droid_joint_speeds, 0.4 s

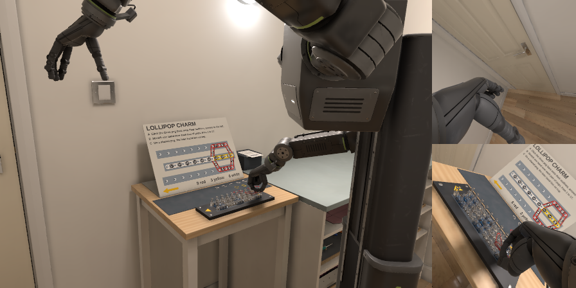R joints -56 -7 25 128 8 -38 15, 162 -351 44, -1 0 -100, 83 -56 -1, 0, tips 14 36 92, 16 43 93, 5 38 53, -9 36 47, -18 35 43. L joints 123 28 -112 98 83 -67 72, 569 72 460, 0 0 -100, -100 0 0, 81, tips 13 10 103, 18 -89 104, 3 -89 105, -11 -90 102, -24 -88 86. Torso joints 860. Base. Camera 238 682 466, 7 -97 -23, -100 -8 1

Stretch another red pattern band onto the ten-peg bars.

[0.06, -0.11, 0.01, 0.01, -0.13, -0.05, 0.09, 1.00, 0.000, 0.000, 0.000, 0.000, 0.000, 0.000, 0.000, 0.000, 0.000, 0.000, 0.000, 0.000, 0.000, 0.000, 0.000, 0.00, 0.00, 0.00, 0.00, 0.00, 0.00, -0.01, 0.00, 0.000, 0.000, 0.000, 0.000, 0.000, 0.000, 0.000, 0.000, 0.000, 0.000, 0.000, 0.000, 0.000, 0.000, 0.000, -0.002, 0.000, 0.000, 0.000]
